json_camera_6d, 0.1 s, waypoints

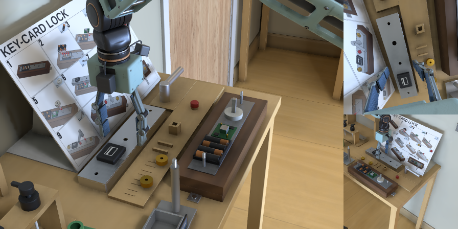R -108 37 1042, 3 82 57, 91 21 -35, 80. Base. Camera 668, -3 -83 -56
{"arm": {"position": [-0.108, 0.037, 1.042], "rotation": [0.404, -0.529, 0.746, 0.914, 0.205, -0.349], "gripper": 0.080}, "base": [0.000, 0.000, 0.000]}

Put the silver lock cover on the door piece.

{"arm": {"position": [-0.108, 0.052, 1.054], "rotation": [0.409, -0.526, 0.746, 0.912, 0.205, -0.355], "gripper": 0.080}, "base": [0.000, 0.000, 0.000]}
